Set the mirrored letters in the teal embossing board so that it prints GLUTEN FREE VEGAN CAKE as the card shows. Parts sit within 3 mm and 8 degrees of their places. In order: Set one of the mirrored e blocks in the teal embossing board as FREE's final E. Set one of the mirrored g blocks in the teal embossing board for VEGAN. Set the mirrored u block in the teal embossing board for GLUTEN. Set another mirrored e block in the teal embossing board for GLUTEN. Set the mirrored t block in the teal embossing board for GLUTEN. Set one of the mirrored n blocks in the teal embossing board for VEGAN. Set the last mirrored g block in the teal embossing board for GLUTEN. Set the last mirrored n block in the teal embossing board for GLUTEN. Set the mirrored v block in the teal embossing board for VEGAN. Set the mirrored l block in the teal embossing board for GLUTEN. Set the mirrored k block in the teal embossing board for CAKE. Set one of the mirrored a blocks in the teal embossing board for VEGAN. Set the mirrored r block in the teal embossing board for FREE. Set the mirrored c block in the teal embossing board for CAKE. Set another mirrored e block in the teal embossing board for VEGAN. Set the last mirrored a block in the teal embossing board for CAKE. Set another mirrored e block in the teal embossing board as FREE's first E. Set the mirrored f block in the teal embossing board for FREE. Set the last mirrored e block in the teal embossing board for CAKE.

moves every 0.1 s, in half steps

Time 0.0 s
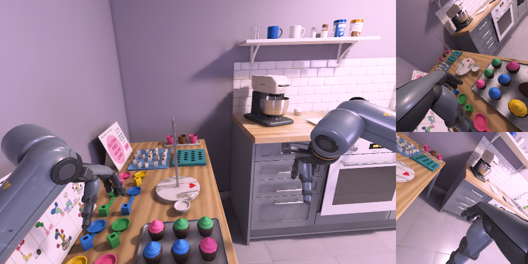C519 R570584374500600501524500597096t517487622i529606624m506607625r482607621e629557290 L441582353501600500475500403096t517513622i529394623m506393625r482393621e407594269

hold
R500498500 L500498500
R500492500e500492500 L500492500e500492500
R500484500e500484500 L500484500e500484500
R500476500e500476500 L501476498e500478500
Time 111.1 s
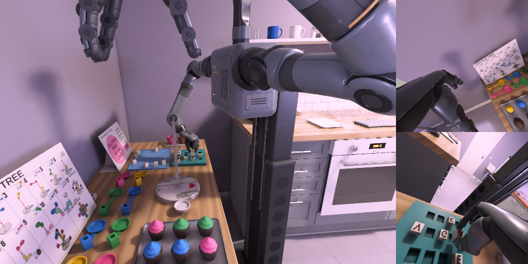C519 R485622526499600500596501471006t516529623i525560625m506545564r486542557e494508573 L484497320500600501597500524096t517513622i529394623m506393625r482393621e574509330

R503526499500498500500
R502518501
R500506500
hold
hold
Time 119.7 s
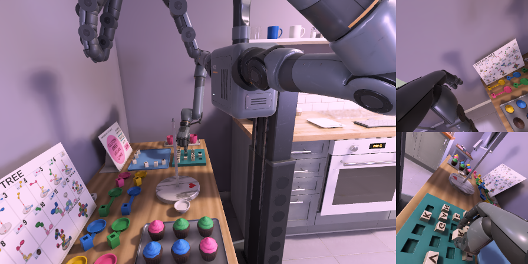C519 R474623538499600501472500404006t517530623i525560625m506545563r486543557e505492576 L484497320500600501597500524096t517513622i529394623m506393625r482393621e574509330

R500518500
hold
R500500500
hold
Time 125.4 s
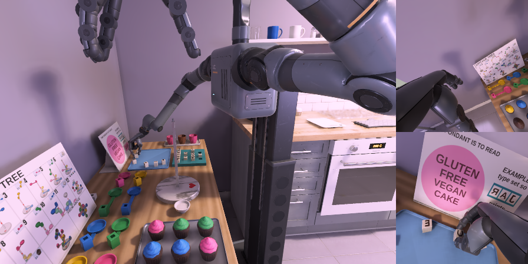C519 R395630541506597476400507504005t515530623i525560625m506544571r487540564e485525566 L484497321500600501597500524096t517513622i529394623m506393625r482393621e574509330

R500472500m500500497r500500497
R503464499i499489496m500500497
R509460499500496500500m500500497r500500497
R534466501500488500500
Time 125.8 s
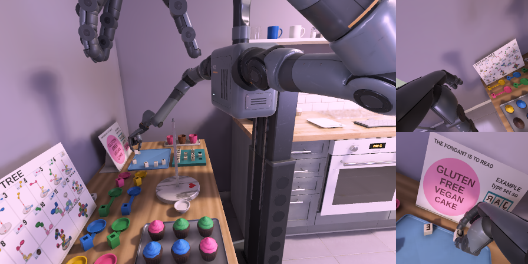C519 R397622541506597476400506502005t515530623i525560625m506544568r487540560e486519569 L484497320500600501597500524096t517513622i529394623m506393625r482393621e574509330

R559474503500476500500m500500497r500500497
R593486506500464500500
R614494506498456499500
R628502505499452497500t503511497m500501498r500501499
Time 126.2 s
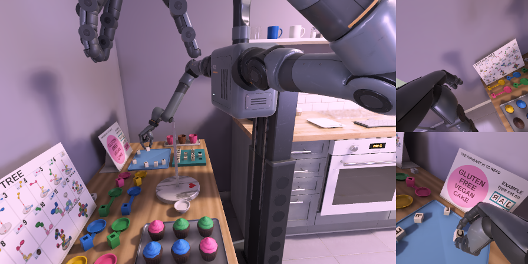C519 R414620543511597478402506480005t515530623i525560625m506544565r487540558e491507573 L484497321500600501597500524096t517513622i529394623m506393625r482393621e574509330

R628502505499450497500
R630504504499450497500
R630502504498452499500r500501499
R630500504498452499500
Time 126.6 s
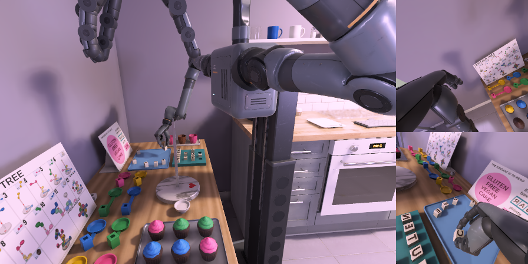C519 R441620544518597484416507447006t516530623i525560625m506545564r487541557e497496574 L484497321500600501597500524096t517513622i529394623m506393625r482393621e574509330

R630500504499450497500
R630500504499450497500
R628500505498450499500
R628502505498450499500
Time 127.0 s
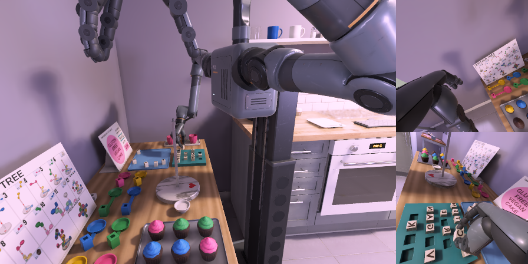C519 R468620545522597492440507420006t516530623i525560625m506545564r487542557e501490574 L484497321500600501597500524096t517513622i529394623m506393625r482393621e574509330

R626502504499452497500t504511497r500501500
R609502503501458498500
R585506502500466500500
R556512501498478499500
